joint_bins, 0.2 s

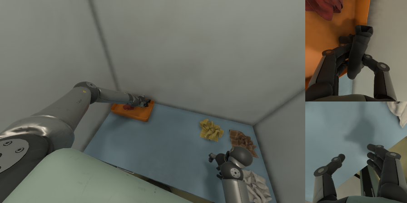R joints -12 10 -8 116 34 -104 107, 382 -270 936, 2 0 -100, -65 -76 -1, 57, tips 0 -38 145, 23 36 147, 0 36 147, -23 36 147. L joints 69 34 -123 59 -7 -19 -59, 733 341 893, 68 4 -74, 73 4 68, 14, tips 0 15 144, 23 -13 146, 0 -17 147, -23 -13 146. Torso joints 942. Base. Head 20 49. Camera 128 28 1666, 62 23 -75, 34 -94 0

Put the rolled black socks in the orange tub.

128 128 128 128 128 128 128 115 128 128 128 128 128 128 128 128 128 128 128 128 119 123 130 117 138 128 124 0 128 128 128 128 128 128 128 128 128 128 128 128 128 128 128 128 128 128
